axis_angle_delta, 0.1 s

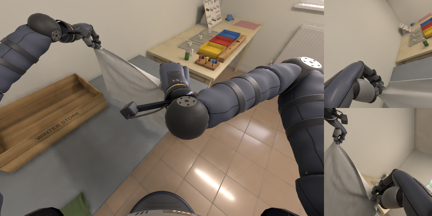R 454 -9 339, 62 5 -79, 78 6 62, 0, tips 15 40 125, 23 51 126, 3 50 126, -12 47 122, -27 49 109. L 716 300 340, 43 -7 -90, -89 13 -44, 0, tips 16 -45 122, 22 -54 125, 4 -55 124, -13 -51 122, -28 -53 110. Base. Head 0 50. Camera 127 1 604, 64 0 -77, 0 -100 0

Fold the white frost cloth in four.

right position: 0.9 -0.9 -1.5; rotation: -0.10 0.99 0.03 0.2; thumb: 0.3 2.0 -0.8; index: -0.3 -1.2 -0.4; middle: 0.1 -0.6 -0.3; ring: 0.0 0.0 0.0; little: 0.0 0.0 0.0
left position: 1.1 -0.8 -1.5; rotation: 0.94 0.21 0.27 0.1; gripper: 0.1; thumb: 0.1 -0.9 -0.4; index: -0.1 0.8 -0.3; middle: 0.1 0.2 0.0; ring: 0.0 -0.1 0.0; little: 0.0 0.0 0.0
base: 0.0 0.0 0.0
